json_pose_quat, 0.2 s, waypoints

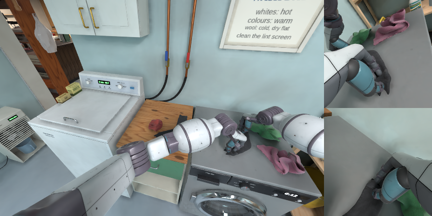R 852 -455 871, -1 0 -100, 100 -5 -1, 15, tips 21 39 153, 29 75 154, 6 74 154. L 670 -332 871, 0 -1 -100, -46 89 -1, 18, tips 21 -36 153, 30 -76 154, 6 -73 154. Base. Head 9 37. Camera 160 14 1520, 79 12 -60, 15 -99 0
{"right": {"position": [0.852, -0.455, 0.871], "rotation": [0.004, -0.725, -0.689, 0.001], "gripper": 0.015, "thumb": [0.021, 0.039, 0.153], "index": [0.029, 0.075, 0.154], "middle": [0.006, 0.074, 0.154]}, "left": {"position": [0.670, -0.332, 0.871], "rotation": [0.001, 0.235, -0.972, 0.003], "gripper": 0.018, "thumb": [0.021, -0.036, 0.153], "index": [0.030, -0.076, 0.154], "middle": [0.006, -0.073, 0.154]}, "base": [0.000, 0.000, 0.000], "head": [0.151, 0.650]}

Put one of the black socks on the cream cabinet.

{"right": {"position": [0.849, -0.456, 0.866], "rotation": [0.005, -0.725, -0.689, 0.001], "gripper": 0.008, "thumb": [0.021, 0.043, 0.153], "index": [0.029, 0.071, 0.154], "middle": [0.006, 0.070, 0.154]}, "left": {"position": [0.673, -0.334, 0.868], "rotation": [0.001, 0.235, -0.972, 0.002], "gripper": 0.011, "thumb": [0.021, -0.040, 0.153], "index": [0.030, -0.073, 0.154], "middle": [0.006, -0.068, 0.154]}, "base": [-0.001, 0.000, 0.000]}
